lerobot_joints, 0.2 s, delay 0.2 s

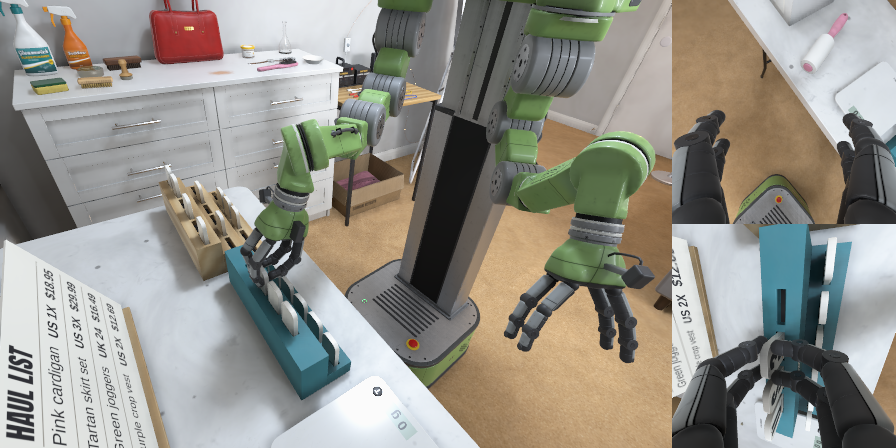R joints -28 34 38 36 28 -114 -113, 658 58 125, 30 -4 -95, -95 5 -30, 3, tips 19 -25 148, 18 -6 135, -18 -7 134, -18 -27 147. L joints 41 -28 77 82 134 129 -128, 421 490 187, 37 31 -88, 74 -67 8, 126, tips 18 74 147, 18 -74 147, -18 -74 147, -18 74 147. Torso joints 619. Base. Camera 895 496 611, -54 -59 -60, -77 64 6
{"right_j1.pos": -27.8, "right_j2.pos": 33.9, "right_j3.pos": 37.9, "right_j4.pos": 36.1, "right_j5.pos": 27.6, "right_j6.pos": -114.1, "right_j7.pos": -113.3, "right_grip.pos": 3, "right_thumb_x.pos": 18.5, "right_thumb_y.pos": -25.0, "right_thumb_z.pos": 147.5, "right_index_x.pos": 18.4, "right_index_y.pos": -5.7, "right_index_z.pos": 134.6, "right_middle_x.pos": -18.4, "right_middle_y.pos": -7.3, "right_middle_z.pos": 133.6, "right_ring_x.pos": -18.4, "right_ring_y.pos": -27.5, "right_ring_z.pos": 147.3, "left_j1.pos": 40.9, "left_j2.pos": -27.5, "left_j3.pos": 77.3, "left_j4.pos": 81.5, "left_j5.pos": 134.2, "left_j6.pos": 128.9, "left_j7.pos": -127.8, "left_grip.pos": 100, "left_thumb_x.pos": 18.4, "left_thumb_y.pos": 74.0, "left_thumb_z.pos": 146.6, "left_index_x.pos": 18.4, "left_index_y.pos": -74.1, "left_index_z.pos": 146.5, "left_middle_x.pos": -18.4, "left_middle_y.pos": -74.1, "left_middle_z.pos": 146.5, "left_ring_x.pos": -18.4, "left_ring_y.pos": 74.1, "left_ring_z.pos": 146.5, "t1.pos": 618.6, "forward.pos": 0.0, "left.pos": 0.0, "turn_left.pos": 0.0}

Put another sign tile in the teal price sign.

{"right_j1.pos": -27.8, "right_j2.pos": 33.8, "right_j3.pos": 38.0, "right_j4.pos": 36.1, "right_j5.pos": 27.6, "right_j6.pos": -114.1, "right_j7.pos": -113.3, "right_grip.pos": 7, "right_thumb_x.pos": 18.5, "right_thumb_y.pos": -33.2, "right_thumb_z.pos": 147.4, "right_index_x.pos": 18.4, "right_index_y.pos": -7.6, "right_index_z.pos": 134.5, "right_middle_x.pos": -18.4, "right_middle_y.pos": -7.4, "right_middle_z.pos": 134.5, "right_ring_x.pos": -18.4, "right_ring_y.pos": -30.6, "right_ring_z.pos": 147.4, "left_j1.pos": 40.9, "left_j2.pos": -27.5, "left_j3.pos": 77.3, "left_j4.pos": 81.5, "left_j5.pos": 134.2, "left_j6.pos": 128.9, "left_j7.pos": -127.8, "left_grip.pos": 100, "left_thumb_x.pos": 18.4, "left_thumb_y.pos": 74.0, "left_thumb_z.pos": 146.6, "left_index_x.pos": 18.4, "left_index_y.pos": -74.1, "left_index_z.pos": 146.5, "left_middle_x.pos": -18.4, "left_middle_y.pos": -74.1, "left_middle_z.pos": 146.5, "left_ring_x.pos": -18.4, "left_ring_y.pos": 74.1, "left_ring_z.pos": 146.5, "t1.pos": 618.6, "forward.pos": 0.0, "left.pos": 0.1, "turn_left.pos": 0.0}
